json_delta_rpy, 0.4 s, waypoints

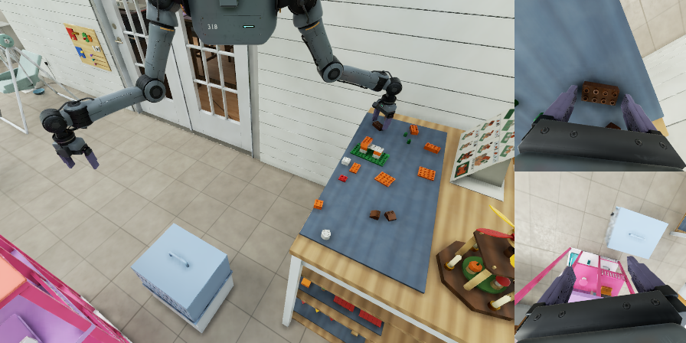R 415 -602 1007, 0 0 -100, 0 100 0, 94. L -106 733 899, 0 -1 -100, -93 -37 0, 81. Base. Camera 1125 180 1698, -71 -7 -70, -8 100 -2

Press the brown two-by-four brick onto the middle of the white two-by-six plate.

{"right": {"position": {"x": -0.1, "y": -0.3, "z": -0.2}}, "left": {"position": {"x": 0.1, "y": -0.2, "z": -11.9}, "rotation": {"roll": 0.1, "pitch": 0.0, "yaw": 0.0}}, "base": {"forward": 0.0, "left": 0.1, "turn_left": 0.0}}
